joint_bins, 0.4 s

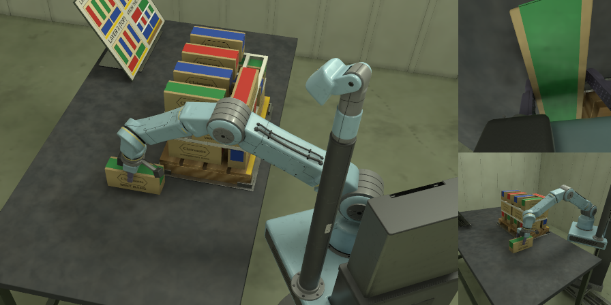R joints -59 59 -9 67 -3 53 -26, 457 559 781, 9 14 -99, 87 -50 1, 72. Torso joints 437. Base. Camera -735 663 2072, 66 -24 -71, -31 -95 3

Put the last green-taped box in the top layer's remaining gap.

128 128 128 128 128 128 128 70 128 128 128 128
